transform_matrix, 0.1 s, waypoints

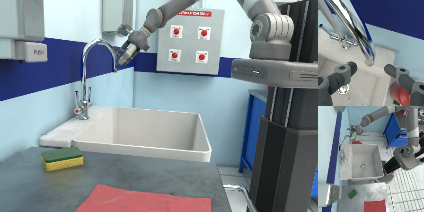R 558 -445 568, 61 -4 -79, -7 -100 0, 53, tips 0 -39 176, 30 122 159, 0 37 178, -30 122 159. Camera 697 800 620, -27 -94 -21, -96 26 6
matrix: 0.787 -0.074 0.613 0.558 -0.059 -0.997 -0.045 -0.445 0.614 -0.001 -0.789 0.568; gripper: 0.053; thumb: 0.000 -0.039 0.176; index: 0.030 0.122 0.159; middle: 0.000 0.037 0.178; ring: -0.030 0.122 0.159

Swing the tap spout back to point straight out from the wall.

matrix: 0.787 -0.060 0.614 0.598 -0.049 -0.998 -0.035 -0.445 0.615 -0.002 -0.789 0.580; thumb: 0.000 -0.040 0.175; index: 0.030 0.126 0.156; ring: -0.030 0.126 0.156
